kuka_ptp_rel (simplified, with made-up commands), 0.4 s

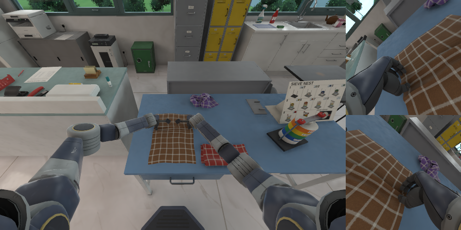R joints 10 42 -51 45 11 -43 35, 652 -114 814, 2 0 -100, 100 0 2, 13, tips 15 35 123, 21 62 125, 4 64 125, -13 59 121, -28 61 109. L joints 15 63 -106 45 40 -34 65, 654 114 815, 2 0 -100, -100 0 -2, 30, tips 15 -25 124, 21 -70 125, 4 -70 125, -13 -68 122, -28 -70 110. Torso joints 681. Base. Head 0 48. Camera 112 0 1541, 67 0 -75, 0 -100 0

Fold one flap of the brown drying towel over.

R: PTP_REL {A1 0.05, A2 -0.05, A3 -0.01, A4 0.10, A5 -0.03, A6 -0.03, A7 0.00}
R: GRIP(9.2)
R: SET_thumb({thumb_x 0.7, thumb_y 7.9, thumb_z -1.8})
R: SET_index({index_x 0.0, index_y -3.6, index_z -1.2})
R: SET_middle({middle_x 0.0, middle_y -1.5, middle_z -0.3})
R: SET_ring({ring_x 0.0, ring_y -1.1, ring_z 0.0})
R: SET_little({little_x 0.0, little_y -1.0, little_z 0.0})
L: PTP_REL {A1 0.04, A2 0.01, A3 -0.02, A4 0.10, A5 -0.09, A6 -0.04, A7 0.10}
L: GRIP(0.0)
L: SET_thumb({thumb_x 2.1, thumb_y -15.9, thumb_z -5.9})
L: SET_index({index_x 0.0, index_y 12.1, index_z -2.1})
L: SET_middle({middle_x 0.0, middle_y 7.8, middle_z -1.3})
L: SET_ring({ring_x 0.0, ring_y 3.9, ring_z 0.0})
L: SET_little({little_x -0.1, little_y 2.6, little_z 0.0})
